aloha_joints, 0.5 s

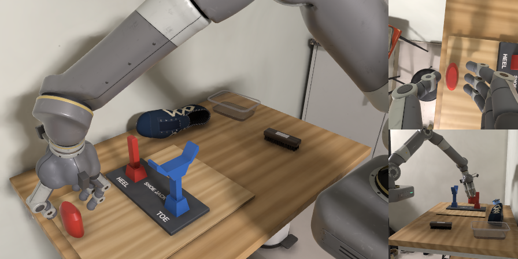R joints -57 39 -8 90 -26 44 133, 526 487 90, 34 5 -94, 14 -99 0, 53, tips 0 -40 176, 30 36 179, 0 36 179, -30 37 178. Torso joints 681. Base. Camera -94 613 588, 70 -52 -49, -60 -80 -1
[-1.002, 0.674, -0.137, 1.574, -0.449, 0.768, 2.319, 0.35, 0.000, -0.040, 0.176, 0.030, 0.036, 0.179, 0.000, 0.036, 0.179, -0.030, 0.037, 0.178, 0.681, 0.000, 0.000, 0.000]

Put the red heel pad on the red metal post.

[-1.011, 0.729, -0.147, 1.585, -0.433, 0.693, 2.365, 0.21, 0.000, -0.029, 0.176, 0.030, 0.025, 0.178, 0.000, 0.025, 0.179, -0.030, 0.027, 0.178, 0.681, 0.000, 0.000, 0.000]
